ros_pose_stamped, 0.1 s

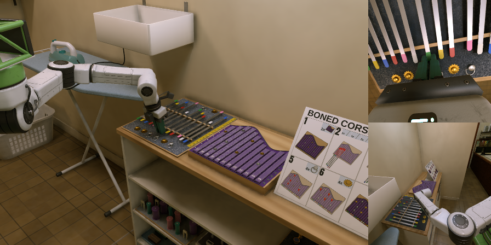R 854 -208 27, 22 -9 -97, -36 -93 0, 10. Base. Camera -269 -798 752, 81 34 -48, 38 -93 -3
pose: {position: {x: 0.8543, y: -0.2080, z: 0.0275}, orientation: {x: 0.976, y: -0.183, z: 0.118, w: 0.022}}
gripper: {position: 0.0098}
base: {forward: 0.0000, left: 0.0000, turn_left: 0.000}

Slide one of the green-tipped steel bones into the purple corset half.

pose: {position: {x: 0.8548, y: -0.2081, z: 0.0528}, orientation: {x: 0.976, y: -0.184, z: 0.118, w: 0.023}}
gripper: {position: 0.0004}
